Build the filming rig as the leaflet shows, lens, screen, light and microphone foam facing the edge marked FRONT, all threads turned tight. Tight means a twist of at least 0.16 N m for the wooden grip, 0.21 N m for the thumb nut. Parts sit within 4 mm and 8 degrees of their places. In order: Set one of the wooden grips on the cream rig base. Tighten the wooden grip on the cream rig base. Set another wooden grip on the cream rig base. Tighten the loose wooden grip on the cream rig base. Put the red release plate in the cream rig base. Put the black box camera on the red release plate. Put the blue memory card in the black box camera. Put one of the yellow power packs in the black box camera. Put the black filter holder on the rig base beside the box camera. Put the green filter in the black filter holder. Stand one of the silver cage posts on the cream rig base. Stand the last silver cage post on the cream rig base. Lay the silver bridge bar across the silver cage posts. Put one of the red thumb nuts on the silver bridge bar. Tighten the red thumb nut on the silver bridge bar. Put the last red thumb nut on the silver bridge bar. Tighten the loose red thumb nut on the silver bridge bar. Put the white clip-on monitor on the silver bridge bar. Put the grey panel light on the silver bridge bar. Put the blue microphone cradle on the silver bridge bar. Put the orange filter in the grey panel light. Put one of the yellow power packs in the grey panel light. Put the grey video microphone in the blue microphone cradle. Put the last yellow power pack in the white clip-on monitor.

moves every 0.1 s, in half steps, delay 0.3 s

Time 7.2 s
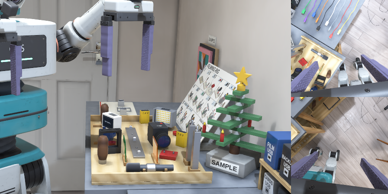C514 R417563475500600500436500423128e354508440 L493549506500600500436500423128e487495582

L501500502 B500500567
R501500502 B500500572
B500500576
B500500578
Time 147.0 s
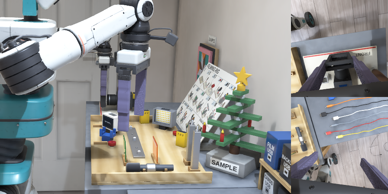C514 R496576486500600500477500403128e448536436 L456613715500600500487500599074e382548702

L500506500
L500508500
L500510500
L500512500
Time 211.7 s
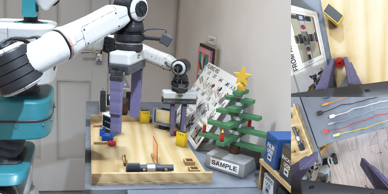C514 R493576482500600500473500404128e443537434 L537632636500600500401500487027e469547661

hold
L500476503
L498446504500498500500
L493412511500494500500
L488396520500492500500
L479398535498488501500
L469412548498482501500
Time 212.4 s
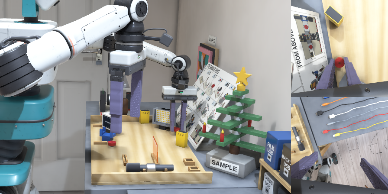C514 R493576482500600500473500404128e443537434 L537624636500600500401500485027e467541663

L455436572500474503500
L442458594500466503500
L437472604498462501500e429482571
L435478605500460500500e424482565
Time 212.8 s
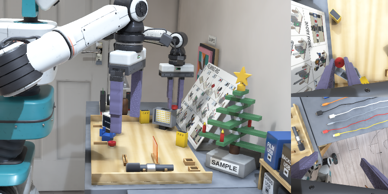C514 R493576482500600500473500404128e443537434 L532603645501600500403501474027e459532673

L435478605501460502500e425492557
L436478606501462502500
L436478606500462503500
L436478606500460503500
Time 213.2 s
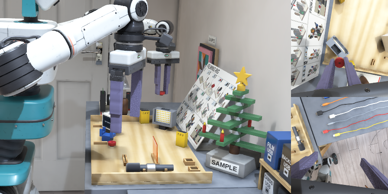C514 R493576482500600500473500404128e443537434 L519598665501600500413501450027e446529685

L435476605501460502500
L435476605501462502500
L436478606501462502500
L436478606501460502500
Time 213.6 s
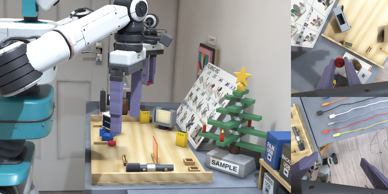C514 R493576482500600500473500404128e443537434 L505593689500600499432500427027e430530695

L435478605501460502500
L438480602503462500500
L445492595503466500500e477500506
L452504581501470502500
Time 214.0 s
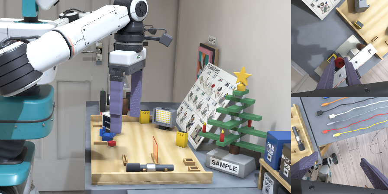C514 R493576482500600500473500404128e443537434 L489587715500600499461499408027e416533701

L468520556501480502500
L481534530503488500500
L493528513
L498514504
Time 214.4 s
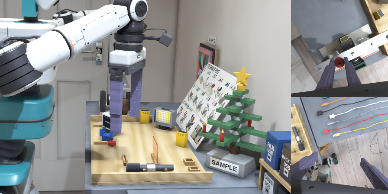C514 R493576482500600500473500404128e443537434 L478586734500600499484499401027e411534702

L502506499
L502504499
hold
hold
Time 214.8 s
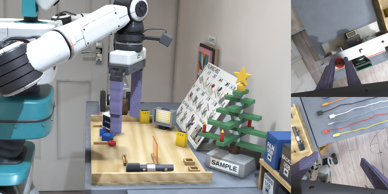C514 R493576482500600500473500404128e443537434 L476591737500600501488501401027e410536702

hold
L500500500
L500504500
L500506500
L500506500497500500500
L500506500
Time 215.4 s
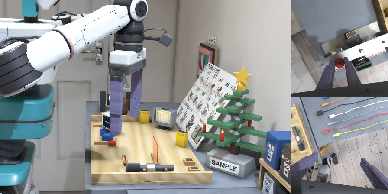C514 R493576482500600500473500404128e443537434 L476592737500600501488501401027e410536702

L500508500500500500500
L500510500
L500510500
L500508500
